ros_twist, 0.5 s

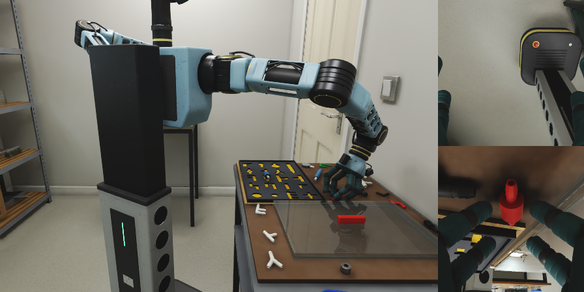R 224 -537 40, -39 32 -87, -64 -77 0, 30, tips 19 -23 131, 19 23 131, -19 22 131, -19 -22 131. L 368 299 254, 0 0 -100, 0 -100 0, 112, tips 19 66 131, 19 -66 131, -19 -66 131, -19 66 131. Base. Camera -645 -620 430, 83 49 -29, 51 -86 1

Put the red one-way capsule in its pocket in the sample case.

right_twist: {linear: {x: 0.000, y: 0.000, z: 0.000}, angular: {x: 0.00, y: 0.00, z: 0.00}}
right_gripper: {position: 0.010}
right_thumb: {thumb_x: 0.000, thumb_y: 0.021, thumb_z: 0.001}
right_index: {index_x: 0.000, index_y: -0.020, index_z: 0.000}
right_middle: {middle_x: 0.000, middle_y: -0.020, middle_z: -0.001}
right_ring: {ring_x: 0.000, ring_y: 0.020, ring_z: -0.001}
left_twist: {linear: {x: 0.000, y: 0.000, z: 0.000}, angular: {x: 0.00, y: 0.00, z: 0.00}}
left_gripper: {position: 0.112}
left_thumb: {thumb_x: 0.000, thumb_y: 0.000, thumb_z: 0.000}
left_index: {index_x: 0.000, index_y: 0.000, index_z: 0.000}
left_middle: {middle_x: 0.000, middle_y: 0.000, middle_z: 0.000}
left_ring: {ring_x: 0.000, ring_y: 0.000, ring_z: 0.000}
cmd_vel: {linear: {x: 0.000, y: 0.000}, angular: {z: 0.000}}
